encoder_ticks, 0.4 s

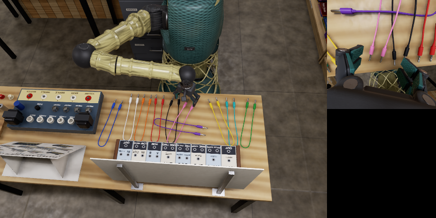R joints 112 33 77 127 106 79 115, 523 -4 919, -2 1 -100, -42 -91 0, 96. Torso joints 522. Base. Camera 1233 19 2160, -46 -10 -88, -8 99 -7
3325,2428,2926,3495,3251,2942,3352,96,522,0,0,2048

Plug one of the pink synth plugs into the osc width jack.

3298,2425,2912,3499,3215,2929,3368,62,523,0,0,2048
